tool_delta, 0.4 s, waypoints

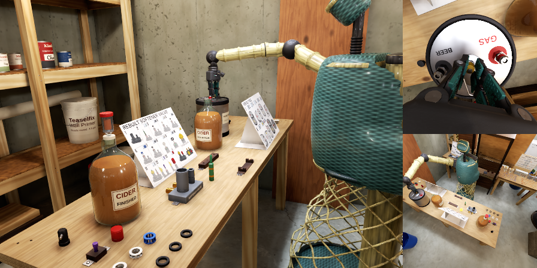R 71 287 1981, 0 100 0, -83 0 -56, 16. Base. Camera 564, -1 27 96, 100 4 0

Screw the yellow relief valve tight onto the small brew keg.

R500500499501499595495 B500500500
